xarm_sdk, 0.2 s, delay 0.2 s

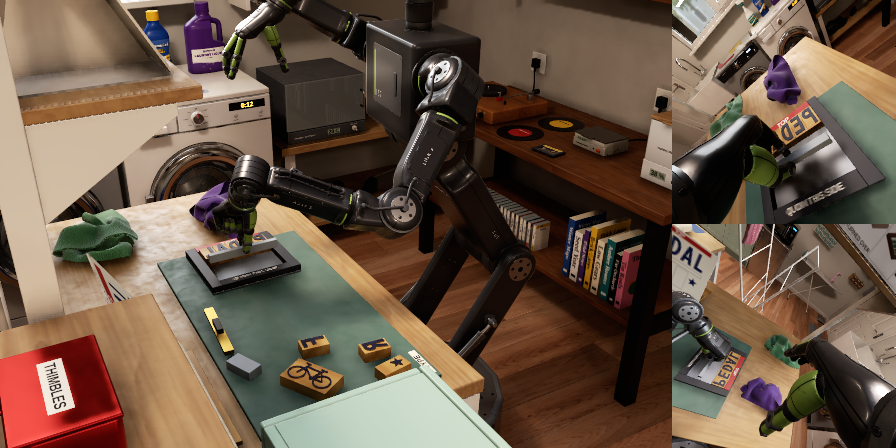R 425 52 398, 0 0 -100, 100 0 0, 96, tips 15 -12 123, 21 106 124, 4 106 125, -13 107 122, -28 104 102. L 517 198 70, 1 0 -100, -15 99 0, 1, tips 15 -34 125, 16 -56 126, 6 -45 63, -10 -42 56, -22 -41 51. Base. Camera 790 1551 788, -30 -84 -44, -94 34 -2
right.set_servo_cartesian([424.6, 51.7, 397.9, -179.9, 0.1, 90.0])
right.set_gripper_position(850)
right.move_thumb(14.9, -12.0, 123.1)
right.move_index(21.1, 105.6, 124.2)
right.move_middle(3.9, 106.3, 125.3)
right.move_ring(-12.6, 106.7, 121.6)
right.move_little(-28.2, 104.4, 102.2)
left.set_servo_cartesian([516.5, 198.1, 69.6, -180.0, 0.6, -171.4])
left.set_gripper_position(11)
left.move_thumb(15.3, -34.1, 124.5)
left.move_index(16.2, -56.2, 126.0)
left.move_middle(6.5, -44.6, 63.1)
left.move_ring(-10.1, -42.1, 56.2)
left.move_little(-21.7, -41.4, 51.2)
base.move(0.0, 0.0, 0.0)

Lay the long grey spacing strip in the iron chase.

right.set_servo_cartesian([424.3, 52.3, 398.1, -179.9, 0.1, 90.0])
left.set_servo_cartesian([516.5, 195.4, 68.6, -179.7, 0.5, -172.3])
left.set_gripper_position(0)
left.move_thumb(16.2, -44.3, 121.4)
left.move_index(17.4, -46.2, 123.1)
left.move_middle(6.4, -44.7, 63.1)
left.move_ring(-10.2, -42.3, 55.8)
left.move_little(-21.1, -41.0, 51.5)
base.move(0.1, -0.1, 0.0)
